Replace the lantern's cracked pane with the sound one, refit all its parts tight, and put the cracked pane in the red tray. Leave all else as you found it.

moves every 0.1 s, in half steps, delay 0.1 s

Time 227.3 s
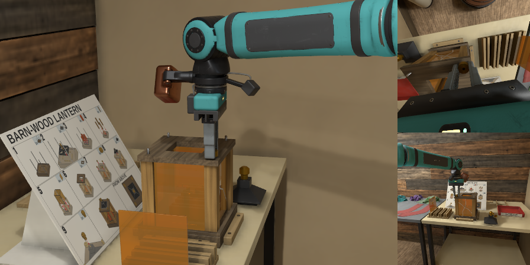C514 R509587527500600500499500400023

R504498498500364500500
R502498499500364500500
R503498499500366500500
R503498500500366500500
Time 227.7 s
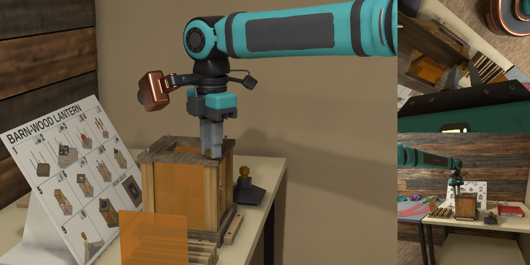C514 R509587527500600500563500422023

R503498500500366500500
R502498499500364500500
R502498499502364499500
R502498500502372500500
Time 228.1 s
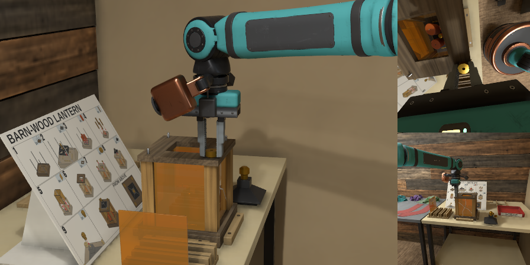C514 R509587527500600500600500498023

R502498500502408500500
R502498501500450500500
hold
hold
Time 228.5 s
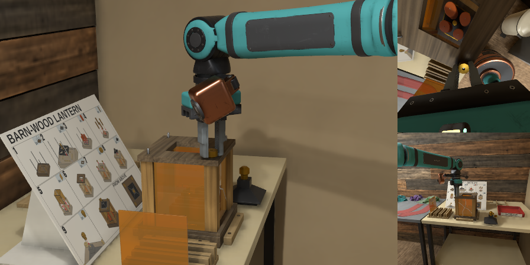C514 R509587527500600500589500545023

hold
hold
R503498499500508500510
R503498499500520500500
R503498499500558500500
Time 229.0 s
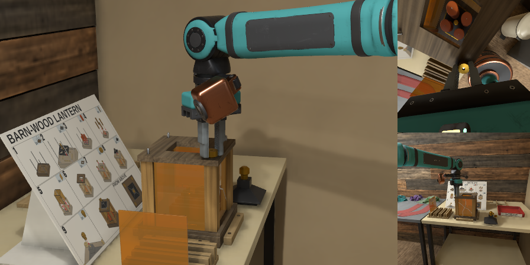C514 R509587527500600500589500546033

R501496498500598500500
R501496498500628500500
R500498498500640500500
R502498498500642500500
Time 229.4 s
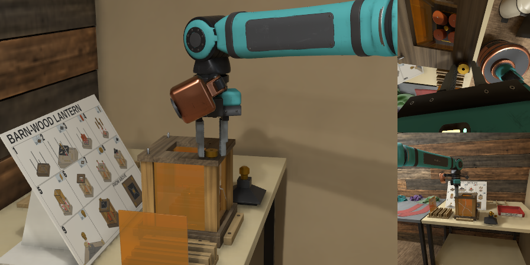C514 R509587528500600500600500493033

R502498498502644500500
R501498497503644501500
R501498497501642502500
R501498499501642501500
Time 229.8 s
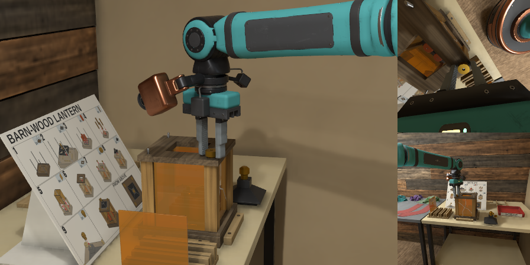C514 R509587528501600500570500429033

R503496499502642501500
R503496499500644500500
R500496498500642500500
R502498498500642502500
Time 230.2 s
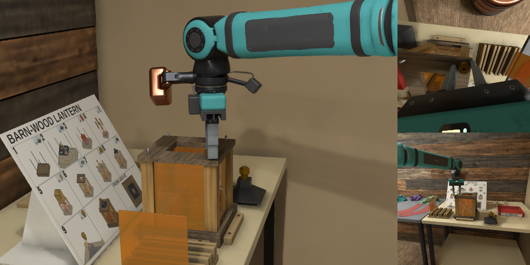C514 R509587528500600500496500400033

R501498498502642500500
R501498497502644499500
R500498497500644500500
R501498498500642500500
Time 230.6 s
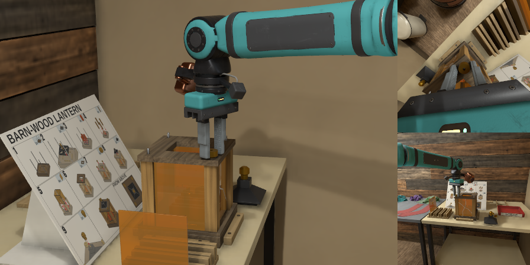C514 R509587527500600500417500444033

R501498498500642500500
R502498499500642500500
R500498498500644500500
R502498498500644500500
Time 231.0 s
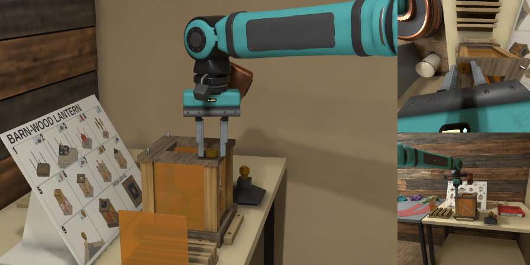C514 R509587527500600500401500512033

R501498497500642500500
R502498499500642500500
R501498499500642500500
R501498498498642499500
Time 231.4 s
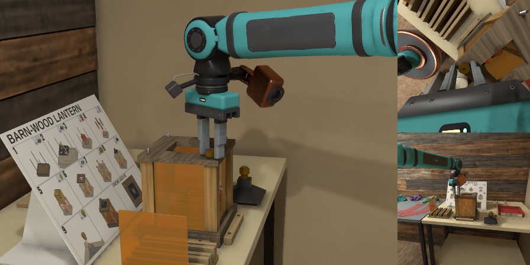C514 R509587527500600501450499587033

R501498498498636499500
R500498498498606500500
R502496498500568500480
R502496498500522502500
